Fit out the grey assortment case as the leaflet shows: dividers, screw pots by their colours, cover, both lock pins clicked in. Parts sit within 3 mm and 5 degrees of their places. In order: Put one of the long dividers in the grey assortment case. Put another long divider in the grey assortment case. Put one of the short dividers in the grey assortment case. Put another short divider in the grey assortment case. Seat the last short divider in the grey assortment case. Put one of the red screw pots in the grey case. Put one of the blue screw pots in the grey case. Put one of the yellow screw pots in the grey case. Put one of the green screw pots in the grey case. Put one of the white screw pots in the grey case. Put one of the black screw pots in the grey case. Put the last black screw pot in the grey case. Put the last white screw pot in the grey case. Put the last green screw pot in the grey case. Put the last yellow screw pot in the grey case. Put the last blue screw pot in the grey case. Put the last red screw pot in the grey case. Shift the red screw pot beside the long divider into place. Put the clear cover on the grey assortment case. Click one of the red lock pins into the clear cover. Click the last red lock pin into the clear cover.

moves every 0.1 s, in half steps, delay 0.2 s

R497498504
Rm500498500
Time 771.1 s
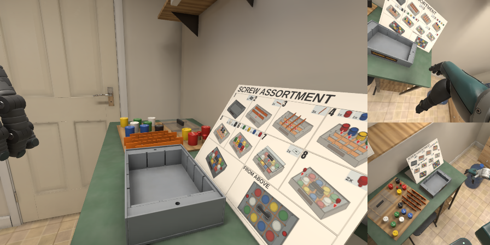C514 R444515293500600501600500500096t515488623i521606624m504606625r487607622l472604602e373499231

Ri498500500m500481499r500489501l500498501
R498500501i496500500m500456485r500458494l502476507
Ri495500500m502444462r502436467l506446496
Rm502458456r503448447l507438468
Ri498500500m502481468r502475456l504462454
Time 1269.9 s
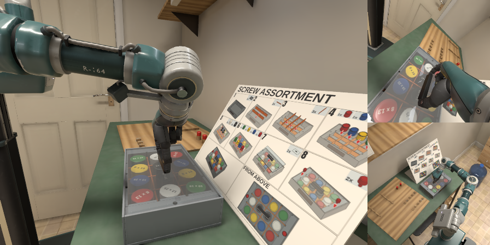C514 R489547351504600502470500596051t515502625i515591626m506544563r490542556l478541551e418487318

R497504499
hold
R497504499
hold
R500504500
R499504503
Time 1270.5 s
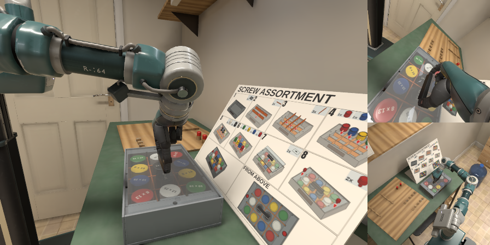C514 R489547351504600502470499595051t515502625i515591626m506544563r490542556l478541551e418487318

R497504504
R495504503500502500500
R492504502
R493504499
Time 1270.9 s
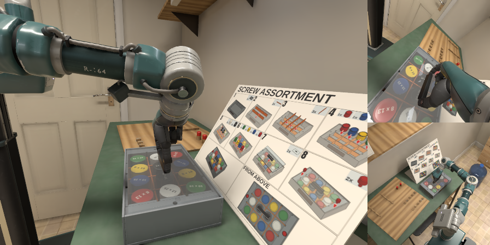C514 R489547351504600502471499596051t515502625i515591626m506544563r490542556l478541551e418487318

R496504497
hold
R499504503
R499506503
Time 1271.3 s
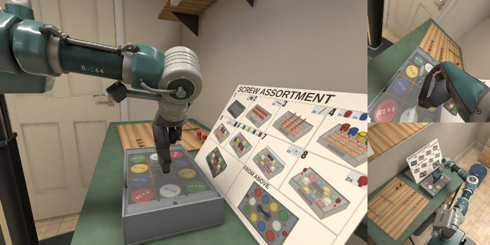C514 R489547350504600502471499596051t514502625i515591626m506544563r490542556l478541551e418487317

R499508503
hold
hold
hold
R498492501
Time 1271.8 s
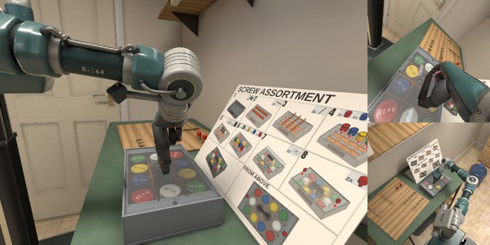C514 R489548351504600502471500596051t515502625i516591626m506544563r490542556l478541551e418487317

R498478501
R498478501502498499500
hold
hold
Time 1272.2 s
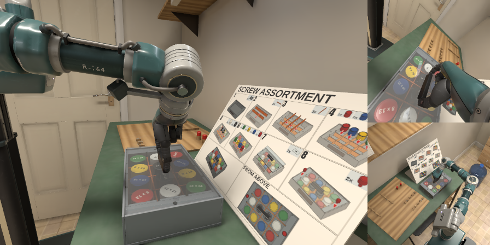C514 R489545350504600502471499596051t515502625i515591626m506544563r490542556l478541551e418486317

hold
hold
hold
R496500502499502503500
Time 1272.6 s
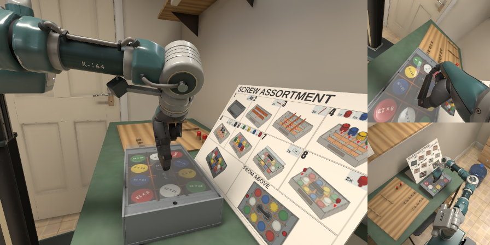C514 R489545350504600502470499595051t515502625i515591626m506544563r490542556l478541551e418486317

R496502502499504503500
R498504501
R497504499
R496504502
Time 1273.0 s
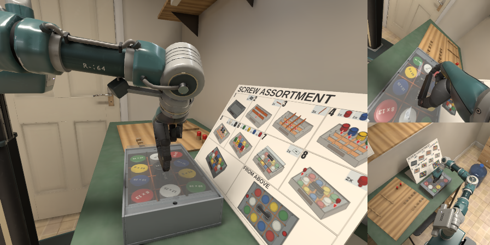C514 R489546350503600502472499596051t515502625i515591626m506544563r490542556l478541551e418487317

R496504502
R496504502500500500500
R496506502
R496508502
